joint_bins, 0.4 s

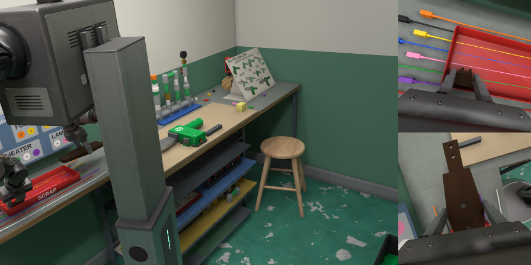R joints -5 11 11 100 -12 -102 118, 351 -427 103, -12 -23 -97, -89 46 0, 79. L joints 40 -4 -97 56 -16 -44 87, 480 -93 31, 45 -22 -87, -45 -89 0, 40. Torso joints 945. Base. Camera -544 851 797, 24 -88 -41, -97 -23 -8

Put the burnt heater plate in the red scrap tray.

151 124 83 113 132 118 166 161 135 161 152 200 93 86 151 92 128 128 128 128
